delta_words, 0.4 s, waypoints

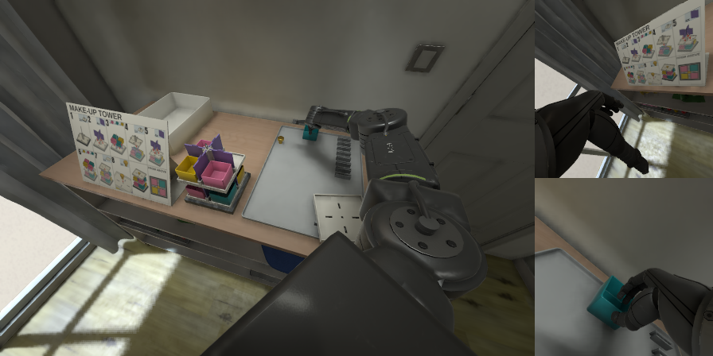R 213 502 743, 7 97 24, 31 -25 92, 20, tips 13 23 104, 19 56 105, 5 56 105, -9 34 56, -18 33 50. L -485 277 115, 0 100 0, 61 0 -79, 81, tips 13 10 103, 18 -89 104, 3 -90 105, -11 -90 102, -24 -88 86. Base. Head -38 49. Camera 565, 0 76 66, 100 0 0

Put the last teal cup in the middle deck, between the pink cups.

R right 1 down 16 tipaway 0 open 1t500499500i501501500m500500500r500500499l500500500 L right 0 tipaway 0 B500500500 E500500
